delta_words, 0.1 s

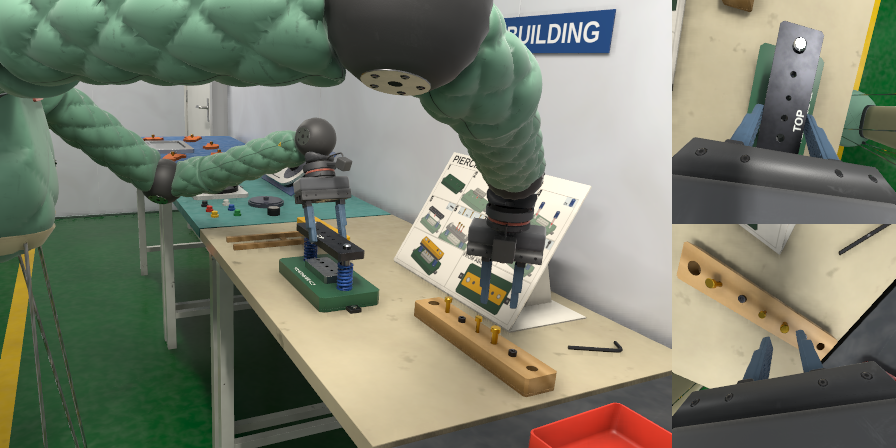R 274 344 870, 3 100 8, 94 0 -34, 34. L -3 341 1175, 16 92 -36, -91 0 -41, 56. Base. Camera 1315, 1 26 97, 100 -4 0

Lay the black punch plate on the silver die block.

R right 0 L left 1 down 2 tipaway 0 close 10
